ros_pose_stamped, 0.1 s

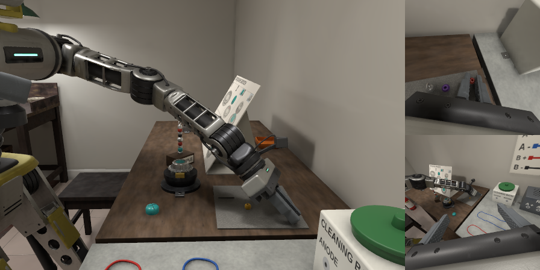R 321 -337 313, 66 65 -38, 73 -68 9, 110. L 691 -49 22, 69 -22 -69, -31 -95 0, 13. Base. Camera 544 -606 346, -8 96 -27, 100 8 0
right_pose: {position: {x: 0.3213, y: -0.3365, z: 0.3133}, orientation: {x: -0.753, y: -0.353, z: -0.523, w: 0.187}}
right_gripper: {position: 0.1100}
left_pose: {position: {x: 0.6905, y: -0.0493, z: 0.0218}, orientation: {x: 0.909, y: -0.143, z: 0.387, w: 0.061}}
left_gripper: {position: 0.0129}
base: {forward: 0.0000, left: 0.0000, turn_left: 0.000}

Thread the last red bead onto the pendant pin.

left_pose: {position: {x: 0.6904, y: -0.0483, z: 0.0248}, orientation: {x: 0.909, y: -0.143, z: 0.387, w: 0.061}}
left_gripper: {position: 0.0082}
base: {forward: -0.0002, left: 0.0000, turn_left: 0.000}
